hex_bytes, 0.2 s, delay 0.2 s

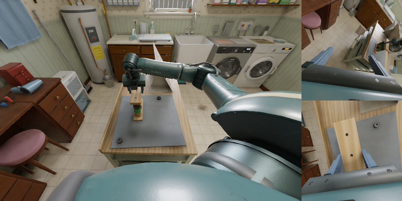R -84 396 484, -1 95 30, 100 0 4, 58. L -523 227 -29, 0 64 77, 89 -35 29, 110. Base. Head -32 44. Camera 573, 0 70 72, 100 0 0

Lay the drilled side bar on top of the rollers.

7DC80387A80080080093D800800800800800800000800800800800800
